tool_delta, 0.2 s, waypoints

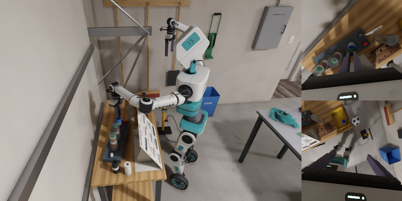R 173 564 1575, 0 100 0, 45 0 89, 128. L -252 905 1097, 0 100 0, 44 0 90, 13. Base. Camera 1105, 0 57 82, 100 -1 0

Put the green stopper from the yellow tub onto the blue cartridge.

L500500504500500500487 B500500500
